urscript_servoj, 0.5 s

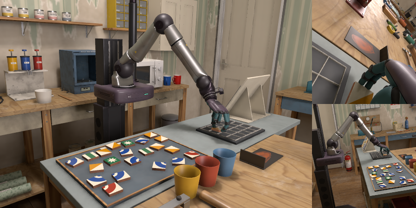R joints -13 47 11 96 -92 31 106, 629 138 922, 7 -14 -99, 98 -16 9, 43, tips 15 17 124, 24 74 126, 7 74 125, -10 43 56, -22 41 51. Torso joints 738. Base. Camera 1239 -850 1311, -71 66 -24, 68 73 3
servoj([-0.2256, 0.8217, 0.1888, 1.6677, -1.6026, 0.5395, 1.8501])
rq_move(142)
set_thumb([0.015, 0.017, 0.124])
set_index([0.024, 0.074, 0.126])
set_middle([0.007, 0.074, 0.125])
set_ring([-0.010, 0.043, 0.056])
set_little([-0.022, 0.041, 0.051])
set_torso([0.738])
set_base([0.000, 0.000, 0.0000])

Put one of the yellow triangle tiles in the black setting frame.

servoj([-0.3707, 0.9056, 0.2445, 1.5472, -1.5795, 0.6022, 1.7781])
rq_move(182)
set_thumb([0.016, 0.028, 0.122])
set_index([0.024, 0.069, 0.125])
set_middle([0.006, 0.069, 0.124])
set_little([-0.021, 0.041, 0.052])
